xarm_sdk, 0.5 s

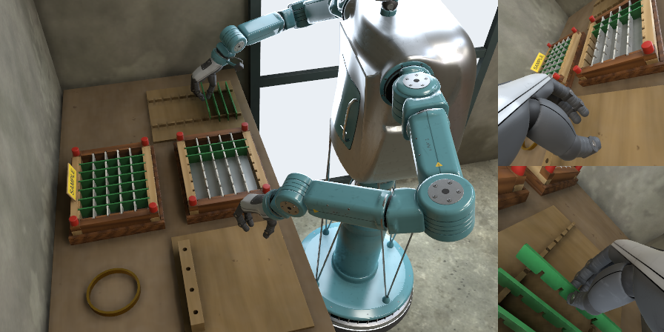R 518 -329 56, 1 -1 -100, 99 13 1, 2, tips 15 38 124, 21 55 125, 4 55 125. L 413 333 138, 0 0 -100, -74 68 0, 33, tips 15 -23 124, 21 -71 125, 4 -71 126. Base. Camera 507 1092 1065, -7 -72 -69, -100 10 0
right.set_servo_cartesian([518.4, -328.8, 56.2, 179.7, 0.5, 97.3])
right.set_gripper_position(15)
right.move_thumb(15.0, 38.5, 124.3)
right.move_index(21.0, 55.1, 125.2)
right.move_middle(4.2, 55.3, 125.3)
left.set_servo_cartesian([413.5, 333.3, 138.2, 179.9, -0.2, -132.6])
left.set_gripper_position(295)
left.move_thumb(15.5, -22.5, 124.4)
left.move_index(21.3, -70.7, 125.2)
left.move_middle(3.6, -70.9, 125.7)
base.move(0.0, 0.0, 0.0)

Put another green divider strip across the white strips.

right.set_servo_cartesian([513.0, -275.0, 120.5, 179.4, 0.5, 106.4])
right.set_gripper_position(0)
right.move_thumb(14.9, 40.8, 123.8)
right.move_index(20.9, 53.4, 124.6)
right.move_middle(4.2, 54.2, 124.9)
left.set_servo_cartesian([413.4, 333.4, 138.2, 179.9, -0.1, -132.6])
left.set_gripper_position(299)
left.move_thumb(15.5, -22.6, 124.4)
left.move_index(21.3, -70.8, 125.2)
left.move_middle(3.6, -71.0, 125.6)
